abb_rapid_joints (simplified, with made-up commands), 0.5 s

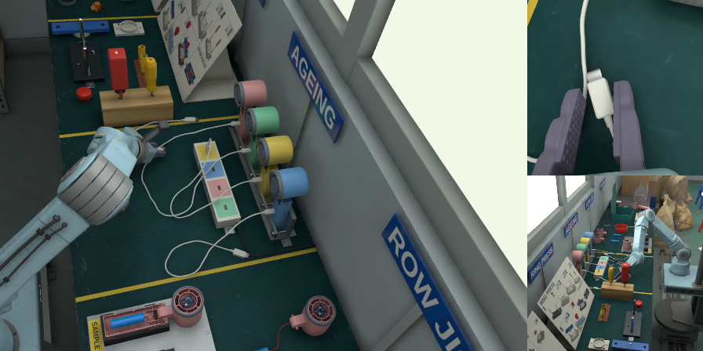R joints -4 44 56 114 74 -50 124, 522 383 17, 66 38 -65, 48 -88 -2, 25. Torso joints 345. Base. Camera 365 -483 1033, 31 56 -77, 94 -30 16
MoveAbsJ [-3.5,43.8,56.0,114.5,73.5,-50.2,124.4], v10, fine, tool0;
g_MoveTo 24.8;
Set_torso [344.6];
Set_base [0.0,0.0,0.0];

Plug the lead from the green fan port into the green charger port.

MoveAbsJ [-3.5,43.9,55.9,114.5,73.4,-50.2,124.4], v10, fine, tool0;
g_MoveTo 0.0;
